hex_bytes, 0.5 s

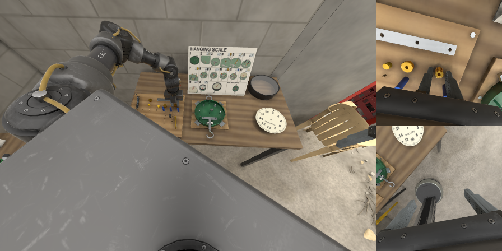R 458 316 74, 0 100 0, 83 0 -56, 110. L -89 701 518, 0 100 0, 100 0 -6, 28. Base. Head 34 63. Camera 724, 0 89 45, 100 0 0

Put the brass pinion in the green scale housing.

80080080080080080000080B801787800800800FFF800800800800800
